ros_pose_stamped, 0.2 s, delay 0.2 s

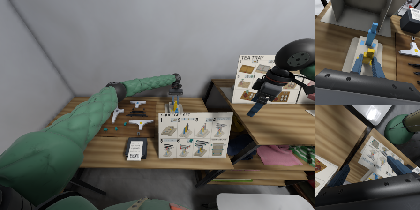R 522 -376 383, 0 1 -100, -82 58 0, 110. L 803 -73 115, -70 -6 -71, -9 100 0, 26. Base. Camera 147 3 700, 73 8 -68, 11 -99 0
right_pose: {position: {x: 0.5218, y: -0.3756, z: 0.3829}, orientation: {x: -0.461, y: 0.888, z: 0.002, w: 0.001}}
right_gripper: {position: 0.1100}
left_pose: {position: {x: 0.8027, y: -0.0731, z: 0.1150}, orientation: {x: 0.041, y: -0.924, z: 0.016, w: 0.379}}
left_gripper: {position: 0.0259}
base: {forward: 0.0000, left: 0.0000, turn_left: 0.000}

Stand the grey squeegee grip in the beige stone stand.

right_pose: {position: {x: 0.5219, y: -0.3754, z: 0.3830}, orientation: {x: -0.461, y: 0.888, z: 0.002, w: 0.002}}
left_pose: {position: {x: 0.8038, y: -0.0731, z: 0.1165}, orientation: {x: 0.041, y: -0.923, z: 0.015, w: 0.383}}
left_gripper: {position: 0.0406}
